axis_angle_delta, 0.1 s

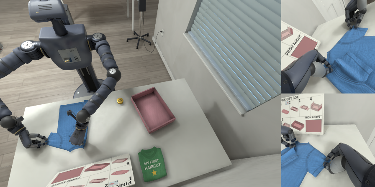R 637 -230 792, 8 67 -74, 100 -8 3, 0, tips 18 36 123, 16 57 125, 7 44 73, -9 41 65, -21 39 59. L 688 -17 800, 1 -1 -100, -72 69 -1, 0, tips 15 -39 125, 16 -53 126, 7 -45 63, -10 -42 56, -22 -42 51. Base. Camera 955 269 1677, -50 18 -85, 27 96 5

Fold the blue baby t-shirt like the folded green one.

right position: -0.1 0.0 -0.4; rotation: -0.53 0.80 0.28 0.3; gripper: 0.2; thumb: -0.3 -0.2 0.1; index: -0.1 0.0 0.0; ring: 0.0 0.0 -0.1; little: 0.0 0.0 0.0
left position: 0.2 0.1 0.4; thumb: 0.2 -2.0 -0.8; index: 0.4 1.9 -0.8; middle: 0.0 0.0 0.0; ring: 0.0 0.0 0.0; little: 0.0 0.0 0.0
base: 0.0 0.0 0.0
